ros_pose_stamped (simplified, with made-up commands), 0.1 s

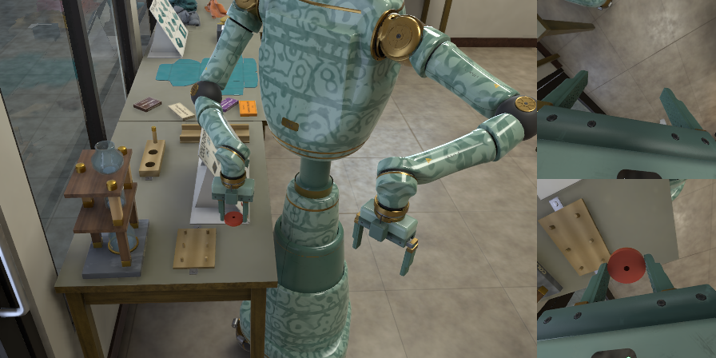R 339 -28 149, 0 0 -100, -61 79 0, 53. L 330 420 289, 0 0 -100, 0 100 0, 110. Base. Camera 1099 753 1051, -62 -53 -58, -67 74 3
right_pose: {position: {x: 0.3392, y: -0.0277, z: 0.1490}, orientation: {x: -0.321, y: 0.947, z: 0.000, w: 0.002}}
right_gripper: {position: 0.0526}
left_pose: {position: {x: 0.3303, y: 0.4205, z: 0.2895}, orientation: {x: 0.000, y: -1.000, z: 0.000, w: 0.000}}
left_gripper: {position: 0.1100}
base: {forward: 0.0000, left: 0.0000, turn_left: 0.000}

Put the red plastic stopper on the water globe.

right_pose: {position: {x: 0.3563, y: -0.0461, z: 0.1956}, orientation: {x: -0.312, y: 0.950, z: 0.001, w: -0.002}}
right_gripper: {position: 0.0426}
left_pose: {position: {x: 0.3301, y: 0.4204, z: 0.2896}, orientation: {x: 0.000, y: -1.000, z: 0.000, w: 0.000}}
